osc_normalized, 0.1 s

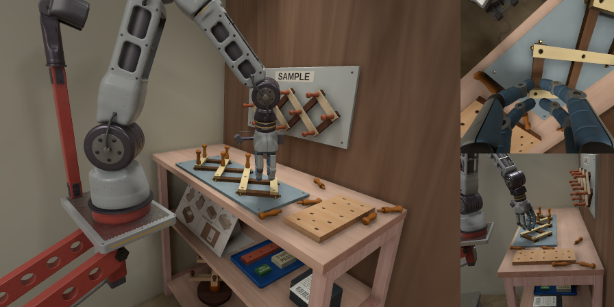R 640 -245 88, 17 7 -98, 70 69 17, 6, tips 19 -11 147, 18 11 146, -18 11 146, -18 -11 147. Base. Camera 18 -700 371, 69 67 -28, 70 -71 2

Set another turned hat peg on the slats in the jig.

[-0.091, -0.114, -0.030, -0.019, -0.040, 0.169, 0.90, 0.000, 0.000, 0.000, 0.000, 0.000, 0.000, 0.000, 0.000, 0.000, 0.000, 0.000, 0.000, 0.000, 0.000, 0.000]
